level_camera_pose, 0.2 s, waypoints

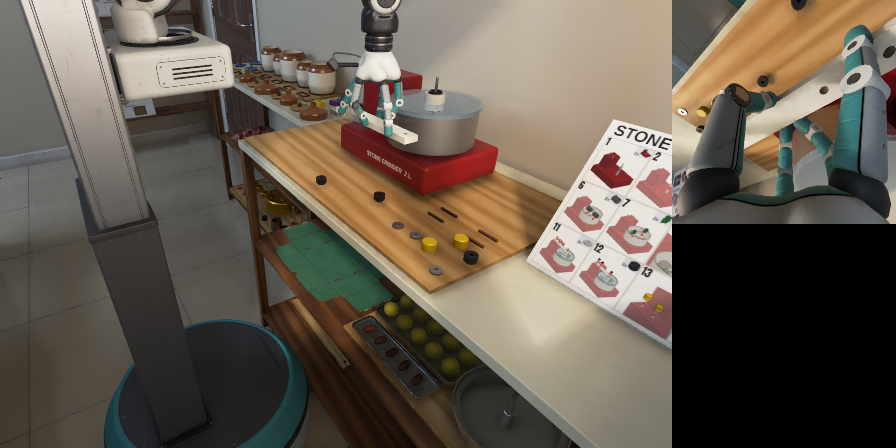R 90 309 968, 0 100 -1, 85 1 52, 30, tips 0 -27 146, 94 -30 144, 10 19 145, -10 19 145, -90 -29 145. Base. Camera 1347, 0 53 85, 100 0 0
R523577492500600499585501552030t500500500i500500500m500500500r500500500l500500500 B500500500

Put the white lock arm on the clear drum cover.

R526571503500600500585500552015t500528483m505479492r496477491 B500501500
